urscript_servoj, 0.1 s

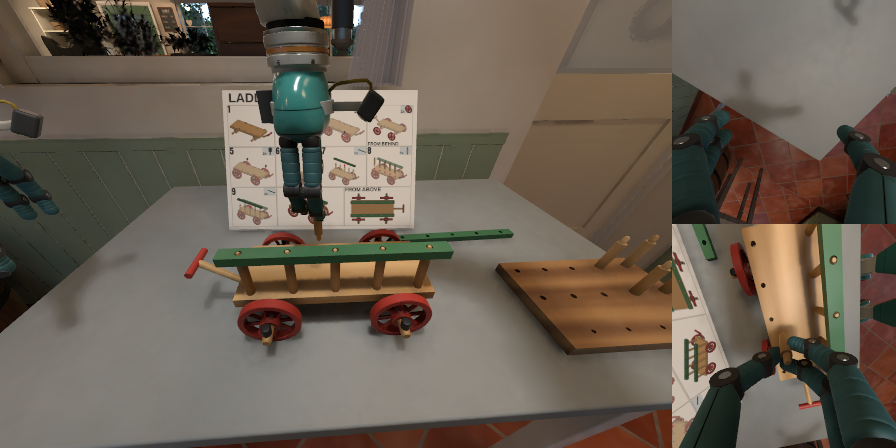R joints 104 27 -96 81 -76 72 79, 455 14 898, -6 -2 -100, -99 15 5, 0, tips 0 -9 145, 12 12 148, -12 2 144. L joints 73 83 -77 102 -88 72 -112, 439 379 881, 1 0 -100, -85 -53 0, 118, tips 0 69 145, 12 -67 147, -12 -67 147. Torso joints 480. Base. Head -3 36. Camera 196 -4 1051, 81 -4 -58, -5 -100 0
servoj([1.8208, 0.4758, -1.6757, 1.4151, -1.3185, 1.2590, 1.3871]) # right
rq_move(255) # right
set_thumb([0.000, -0.009, 0.145]) # right
set_index([0.012, 0.012, 0.148]) # right
set_middle([-0.012, 0.002, 0.144]) # right
servoj([1.2699, 1.4433, -1.3363, 1.7765, -1.5443, 1.2513, -1.9611]) # left
rq_move(16) # left
set_thumb([0.000, 0.069, 0.145]) # left
set_index([0.012, -0.067, 0.147]) # left
set_middle([-0.012, -0.067, 0.147]) # left
set_torso([0.480])
set_base([0.000, 0.000, 0.0000])
set_head([-0.0512, 0.6203])

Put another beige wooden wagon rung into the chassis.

servoj([1.8256, 0.3097, -1.6451, 1.2049, -1.2899, 1.3109, 1.2885]) # right
set_thumb([0.000, -0.002, 0.142]) # right
set_index([0.012, -0.002, 0.142]) # right
servoj([1.2694, 1.4436, -1.3361, 1.7761, -1.5436, 1.2505, -1.9620]) # left
rq_move(15) # left
set_thumb([0.000, 0.068, 0.145]) # left
set_head([-0.0526, 0.6192])
